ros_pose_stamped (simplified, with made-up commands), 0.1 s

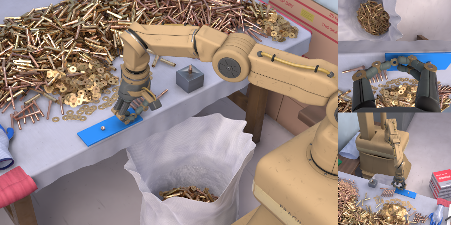R 268 -411 15, 3 -8 -100, 100 4 3, 11, tips 0 -14 108, 10 11 109, -10 11 109. Camera 783 389 905, -45 -58 -68, -80 60 1
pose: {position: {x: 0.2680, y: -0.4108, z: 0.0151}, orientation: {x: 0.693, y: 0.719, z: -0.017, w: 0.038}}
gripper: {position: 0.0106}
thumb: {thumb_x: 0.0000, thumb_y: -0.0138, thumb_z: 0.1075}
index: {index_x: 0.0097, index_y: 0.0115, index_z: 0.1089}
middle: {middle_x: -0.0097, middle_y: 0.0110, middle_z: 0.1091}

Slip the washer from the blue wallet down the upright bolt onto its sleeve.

pose: {position: {x: 0.2691, y: -0.4107, z: 0.0181}, orientation: {x: 0.693, y: 0.719, z: -0.018, w: 0.039}}
gripper: {position: 0.0000}
thumb: {thumb_x: 0.0000, thumb_y: -0.0115, thumb_z: 0.1063}
index: {index_x: 0.0097, index_y: 0.0104, index_z: 0.1079}
middle: {middle_x: -0.0097, middle_y: 0.0080, middle_z: 0.1078}
